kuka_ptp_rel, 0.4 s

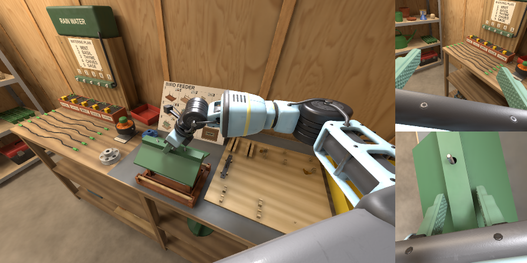R joints 96 30 -93 95 -103 55 19, 540 -42 186, 36 41 -84, 76 -65 1, 44. L joints 2 40 74 139 -113 79 -6, 285 556 435, 98 19 -9, 17 -97 -17, 110. Torso joints 514. Base. Head -16 38. Camera 99 -24 592, 76 -22 -62, -28 -96 0

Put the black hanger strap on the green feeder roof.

R: PTP_REL {A1 1.32, A2 1.34, A3 0.90, A4 1.75, A5 1.36, A6 1.44, A7 -0.24}
R: GRIP(43.6)
L: PTP_REL {A1 -0.01, A2 -0.03, A3 0.12, A4 0.06, A5 0.08, A6 0.07, A7 -0.01}
